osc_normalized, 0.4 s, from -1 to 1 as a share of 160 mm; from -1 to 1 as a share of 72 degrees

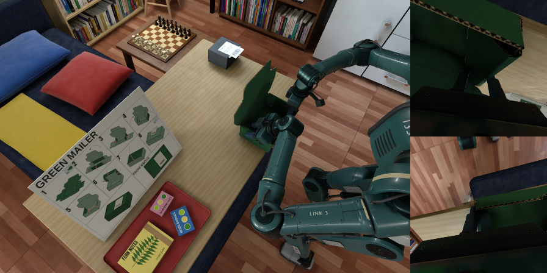R 403 -132 851, 0 0 -100, 1 100 0, 9. L 487 62 874, 61 -12 -78, -1 99 -16, 39. Base. Camera 322 618 1704, 30 -44 -85, -82 -57 0

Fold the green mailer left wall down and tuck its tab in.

[0.000, 0.000, 0.000, 0.000, 0.000, 0.000, 1.00, -0.011, 0.050, -0.026, 0.064, -0.112, 0.005, 0.63, 0.000, 0.000, 0.000]
